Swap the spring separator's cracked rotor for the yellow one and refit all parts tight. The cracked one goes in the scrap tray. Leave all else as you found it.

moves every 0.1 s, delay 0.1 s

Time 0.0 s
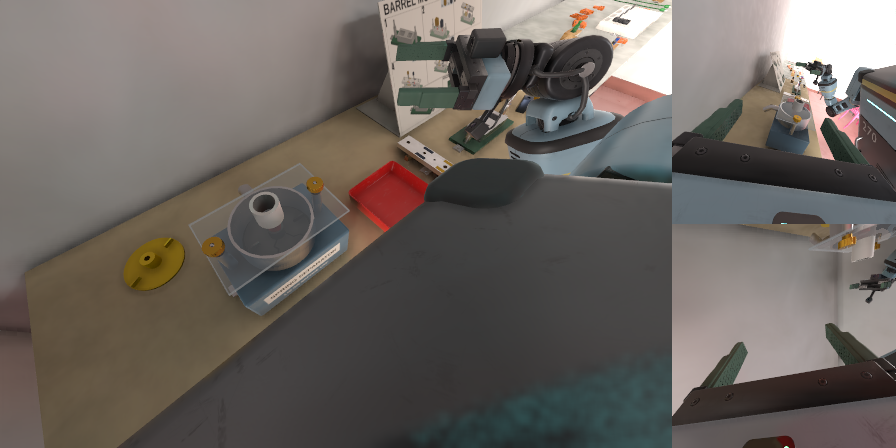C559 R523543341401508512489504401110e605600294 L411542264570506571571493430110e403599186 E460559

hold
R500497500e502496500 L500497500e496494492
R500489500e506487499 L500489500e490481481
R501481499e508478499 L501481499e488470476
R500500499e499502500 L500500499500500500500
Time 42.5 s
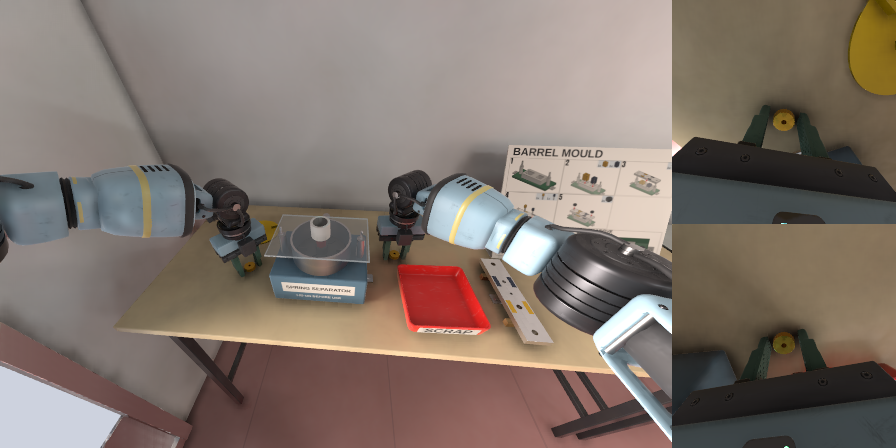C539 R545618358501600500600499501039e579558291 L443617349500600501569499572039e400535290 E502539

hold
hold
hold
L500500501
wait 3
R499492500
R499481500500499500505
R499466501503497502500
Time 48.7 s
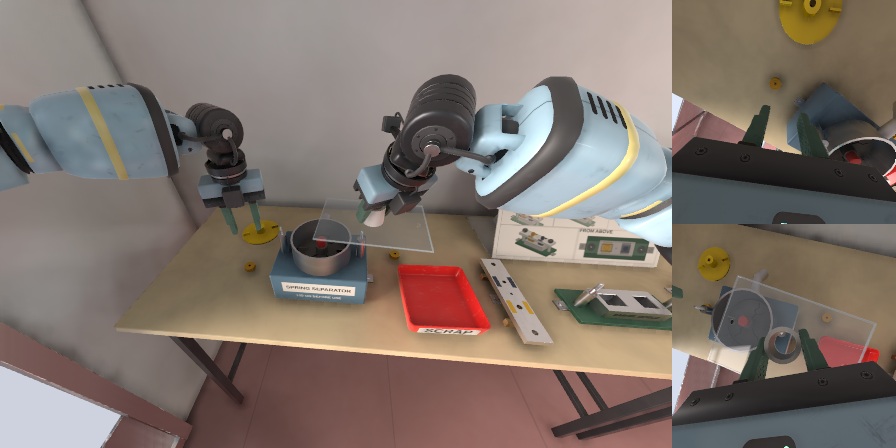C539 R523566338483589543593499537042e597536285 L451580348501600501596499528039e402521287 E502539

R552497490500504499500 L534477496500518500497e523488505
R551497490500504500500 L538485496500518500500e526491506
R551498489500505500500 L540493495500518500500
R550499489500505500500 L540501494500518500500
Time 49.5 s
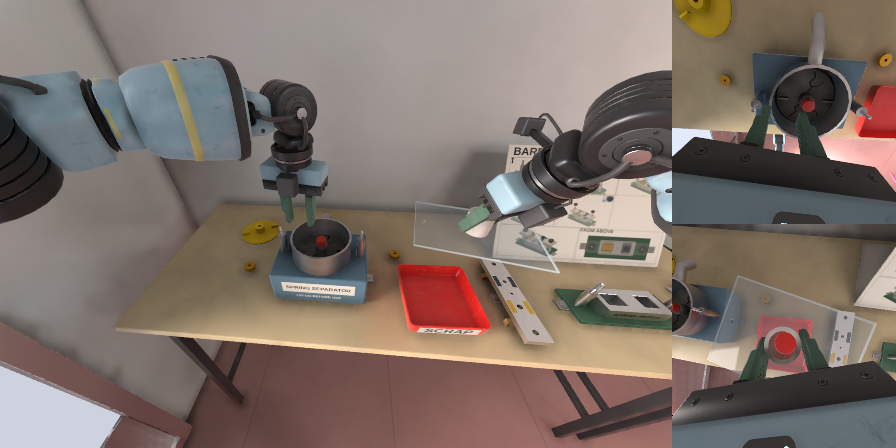C539 R568565328490588546597499524042e628539260 L483574343500600501596500473036e423518293 E502539

R551500489500504500500e521501462 L523512497500511499500
R551500490500504500500 L512507498500507499500
R550501490500504500500
R549501490500505499500
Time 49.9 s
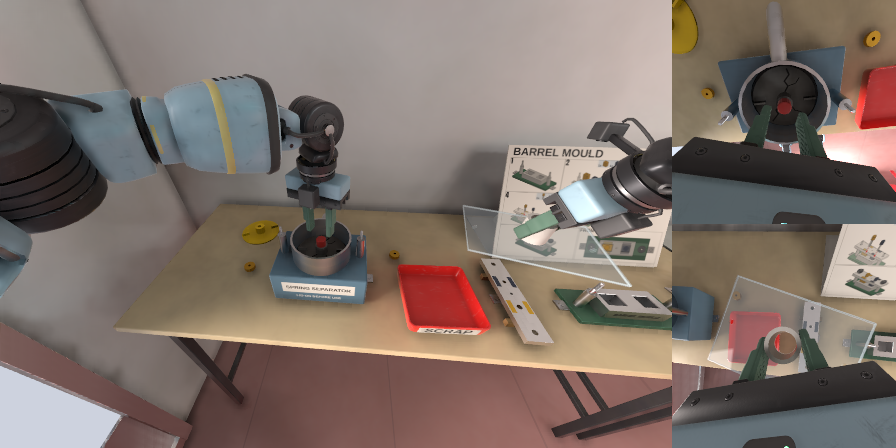C539 R590565323492588546598499518042e638541243 L492579342500600501591500459036e431521295 E502539

R547500490500505499500
R537500492500503500500
R525500495500502500500
R512500498 L500500500
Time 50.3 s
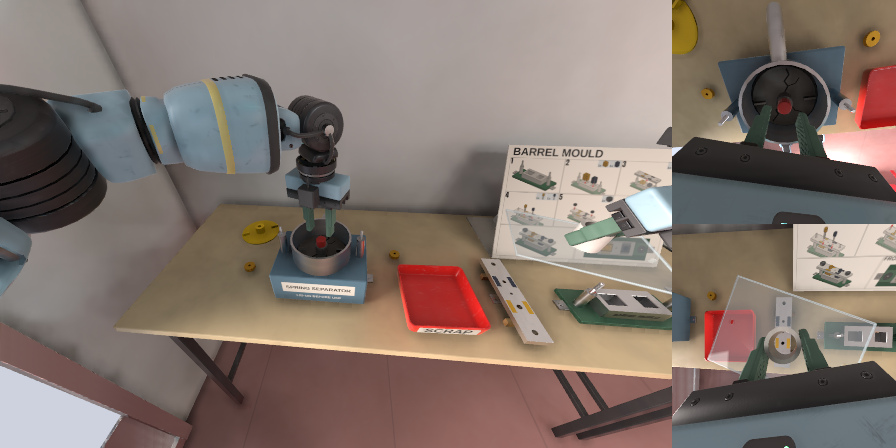C539 R608566318495588546599499512042e643543230 L492579342501600501591500459036e430521295 E502539

hold
R500499500
hold
L500501500
L500507500
L500513500
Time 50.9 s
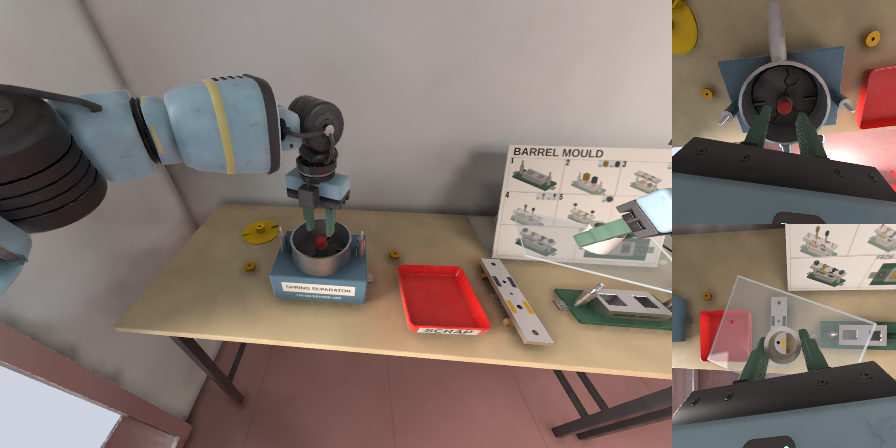C539 R610566318496589546599499512042e643543228 L492579342501600501591500459036e430521295 E502539

L500516500
L500515500
L500512500
L499510500
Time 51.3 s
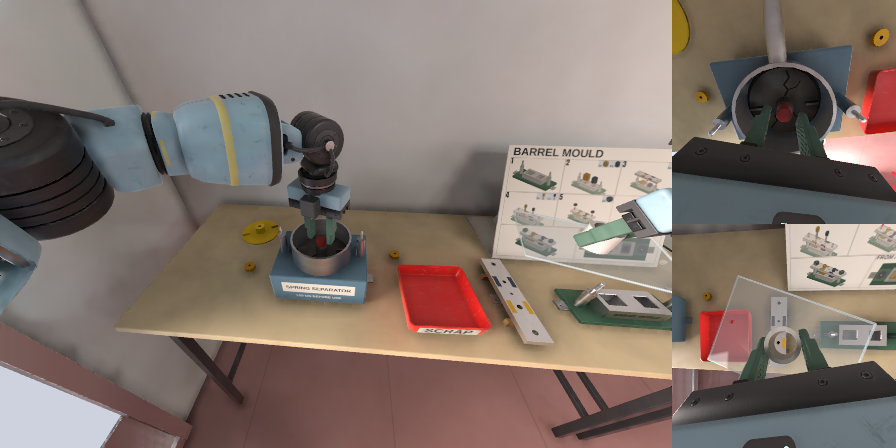C539 R610566318496589546599499511042e643543228 L492586342501600501591500459036e430524296 E502539

hold
L500502500
hold
L500500500500500500464
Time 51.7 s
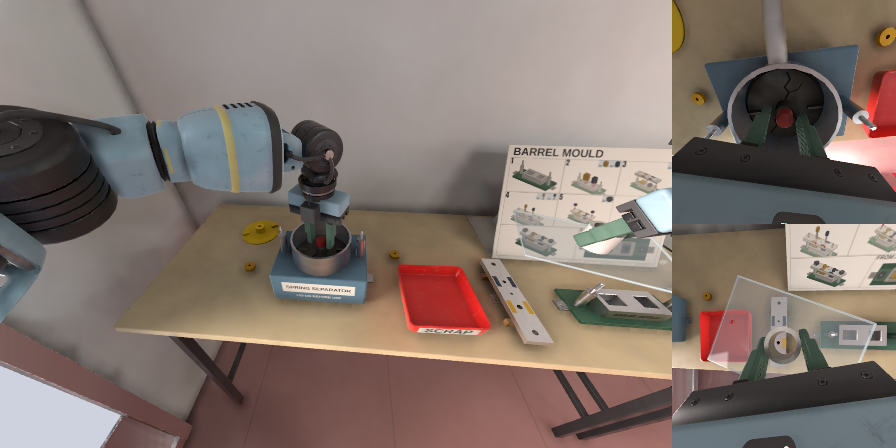C539 R610566318496589546599499511042e643543228 L492588342501600501591500459036e430525296 E502539

hold
hold
hold
hold
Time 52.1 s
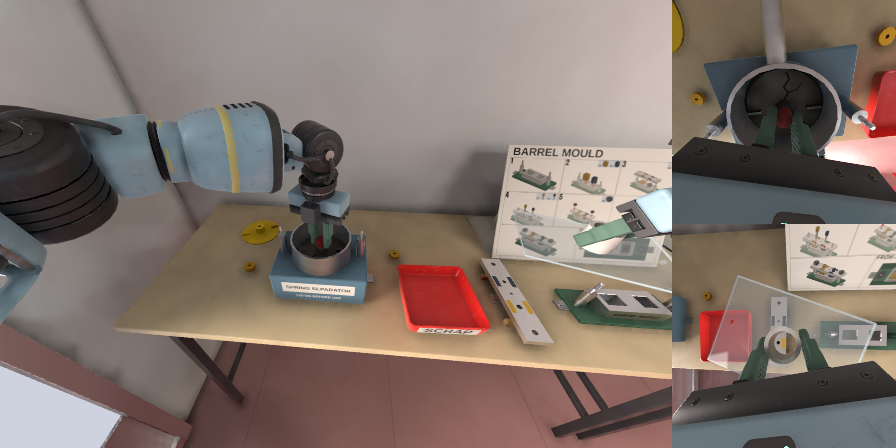C539 R610566318496589546599499511041e643543228 L492588342501600501591500459020e430525296 E502539

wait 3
L499495500
L499491500
L499486500
L500485500
L500487500
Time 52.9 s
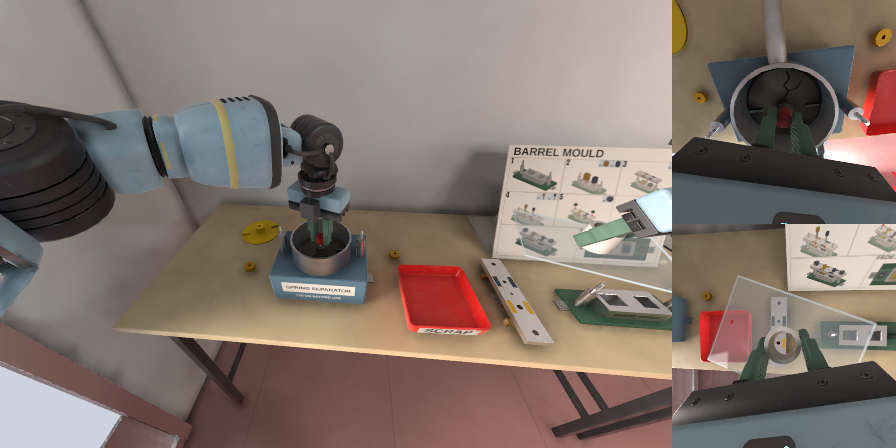C539 R610566318496588546599499511041e643543228 L492584342501600501591500459020e430523296 E502539

L499484500500499500500
L493475498500497500500e495483494
L484470496500496500500e487481492
L470479493500496500500
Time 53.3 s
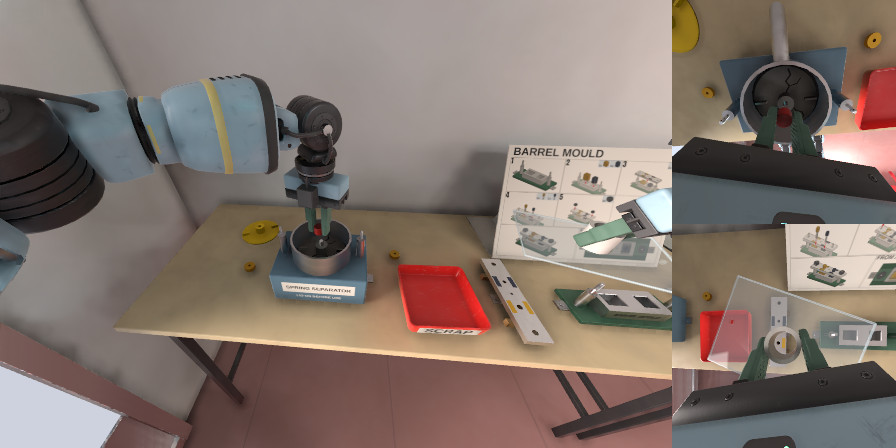C539 R610566318496589546599499512041e643543228 L489575342501600501593500462020e427517293 E502539

L458495490500495500500
L453510489500495500500
L455520488499495500500
L459528489499495500500
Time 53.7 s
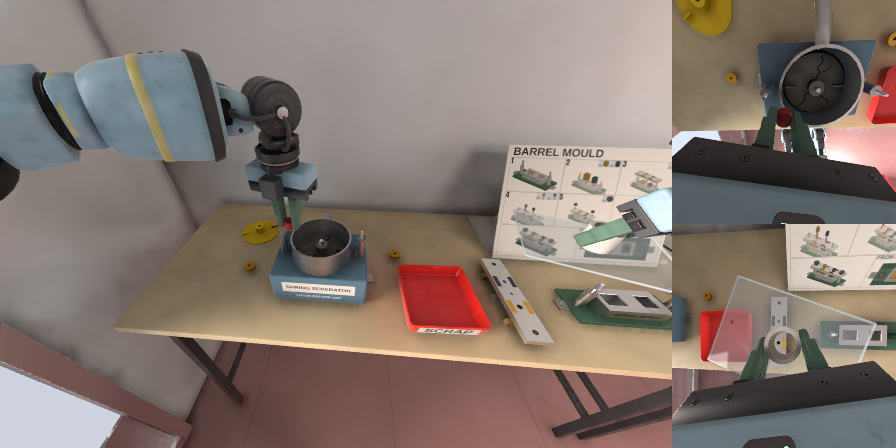C539 R610566318496589546599499512041e643543228 L474573338501600502595500468020e413516290 E502539

L463532490500495500500
L466536492500495500500e471512490
L469539492500495500500
R500500500 L473542493500495500500
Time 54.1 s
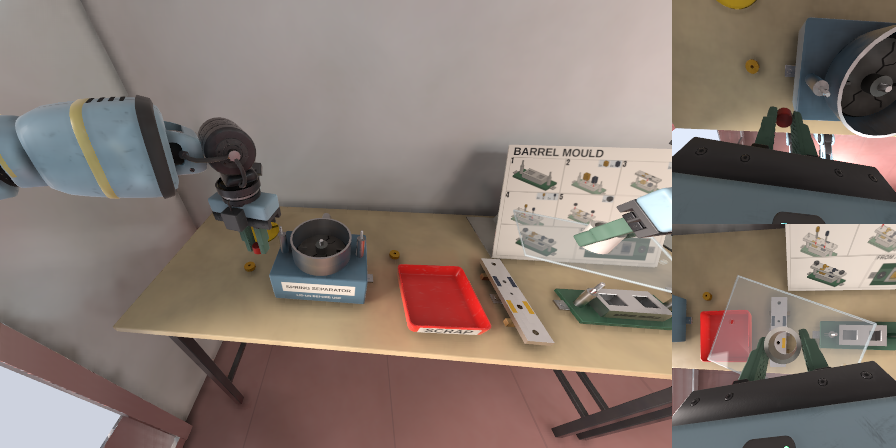C539 R610566318496588546599499512041e643543228 L458587334501600501597499475020e398522286 E502539

L478544494500495500500
L485542496500496500500
L492537497500496500500
L497528499
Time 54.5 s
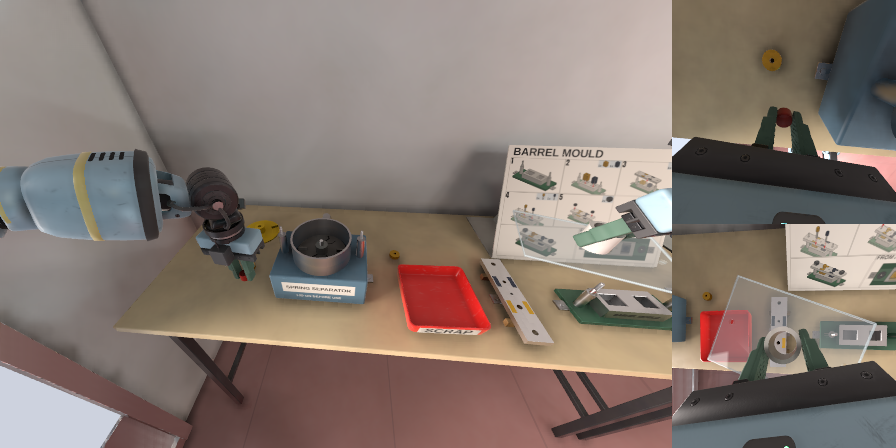C539 R610566318496589546599499511041e643543228 L447608331501600501599499483020e390532284 E502539

L499519500500499500500e503505503
L500513500
L500509500
L500505499
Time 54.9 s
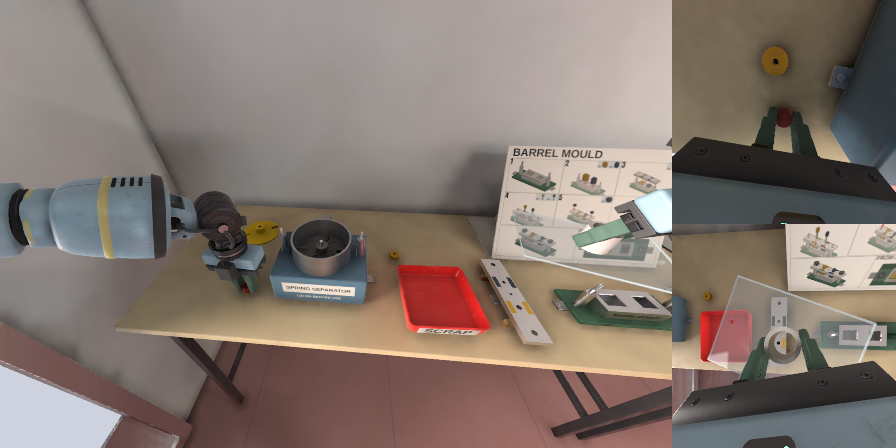C539 R610566318496589546599499511041e643543228 L447617332501600501599499485020e391535285 E502539

L500502500
hold
hold
L500502500500500500514
hold
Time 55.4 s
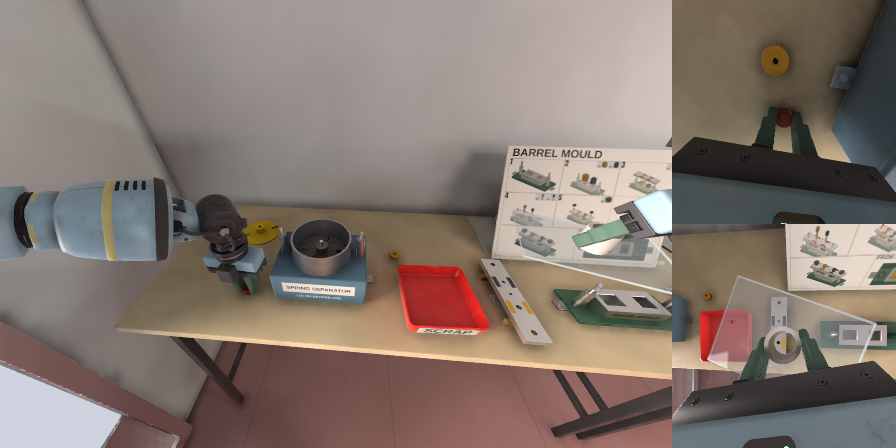C539 R610566318496589546599499511041e643543228 L447617332501600501599499485022e391535285 E502539

hold
hold
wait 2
L500490500
L501479501501501500500
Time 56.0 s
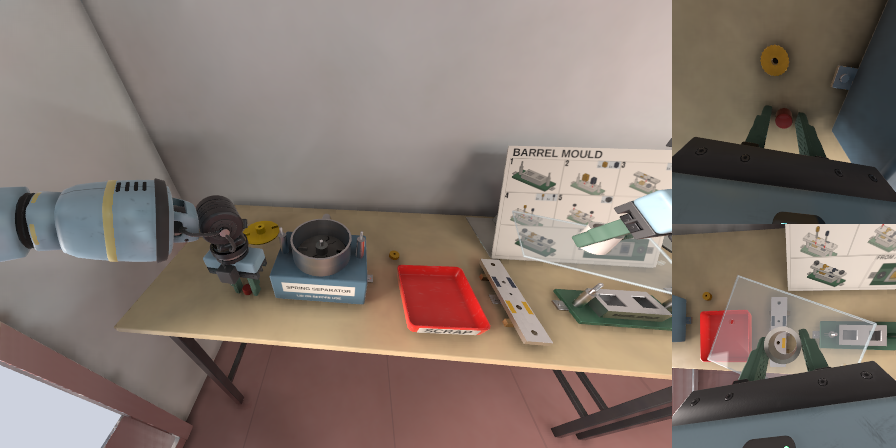C539 R610566318496589546599499511041e643543228 L447617331501600501599499485034e391535285 E502539

L504467502504502498500
L509458504507504497503
L516454506509505497500
L523454507509505497500e504478496
